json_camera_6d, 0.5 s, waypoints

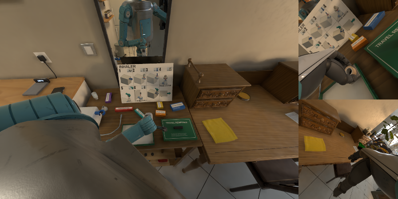R 546 250 236, 0 68 74, 67 -55 50, 96, tips 15 -12 123, 21 106 124, 4 106 125. L 0 166 658, 0 67 74, 6 74 -67, 27, tips 17 -25 125, 21 -66 125, 4 -67 124. Base. Head 42 48. Camera 632, 0 -68 -74
{"right": {"position": [0.546, 0.250, 0.236], "rotation": [-0.744, -0.492, 0.452, 0.668, -0.549, 0.503], "gripper": 0.096, "thumb": [0.015, -0.012, 0.123], "index": [0.021, 0.106, 0.124], "middle": [0.004, 0.106, 0.125]}, "left": {"position": [0.000, 0.166, 0.658], "rotation": [0.998, -0.046, 0.037, 0.059, 0.741, -0.669], "gripper": 0.027, "thumb": [0.017, -0.025, 0.125], "index": [0.021, -0.066, 0.125], "middle": [0.004, -0.067, 0.124]}, "base": [0.000, 0.000, 0.000], "head": [0.732, 0.830]}

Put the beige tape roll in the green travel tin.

{"right": {"position": [0.546, 0.250, 0.236], "rotation": [-0.744, -0.492, 0.452, 0.668, -0.548, 0.503], "gripper": 0.096, "thumb": [0.015, -0.012, 0.123], "index": [0.021, 0.106, 0.124], "middle": [0.004, 0.106, 0.125]}, "left": {"position": [-0.001, 0.170, 0.663], "rotation": [0.998, -0.044, 0.040, 0.059, 0.736, -0.675], "gripper": 0.012, "thumb": [0.018, -0.042, 0.120], "index": [0.021, -0.056, 0.123], "middle": [0.004, -0.063, 0.123]}, "base": [0.000, 0.000, 0.000], "head": [0.732, 0.830]}
